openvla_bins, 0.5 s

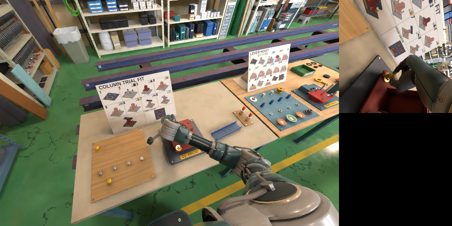R 9 88 744, 34 45 83, -43 -71 56, 7, tips 15 30 125, 16 60 126, 6 45 63, -10 43 56, -22 42 51. Base. Head -20 49. Camera 1557, 0 -65 -76

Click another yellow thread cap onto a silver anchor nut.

128 128 128 128 128 128 50 128 120 128 128 137 128 128 126 131 128 126 131 128 127 130 128 128 128 128 128
